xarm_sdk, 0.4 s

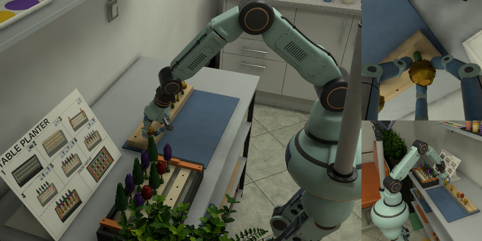R 595 150 80, 35 0 -94, 88 35 32, 32, tips 0 -24 146, 20 12 146, -21 12 146. Base. Camera 80 1215 981, 28 -76 -59, -94 -34 0
arm.set_servo_cartesian([594.6, 150.4, 79.7, 160.9, 7.2, 109.3])
arm.set_gripper_position(189)
arm.move_thumb(0.0, -23.7, 146.4)
arm.move_index(20.3, 11.7, 146.5)
arm.move_middle(-21.3, 11.9, 146.0)
base.move(0.0, 0.0, 0.0)

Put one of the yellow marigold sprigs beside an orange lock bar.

arm.set_servo_cartesian([593.8, 150.0, 99.1, 160.9, 7.2, 109.3])
arm.set_gripper_position(100)
arm.move_thumb(0.0, -16.7, 143.9)
arm.move_index(9.1, 4.9, 141.0)
arm.move_middle(-11.3, 6.6, 142.0)
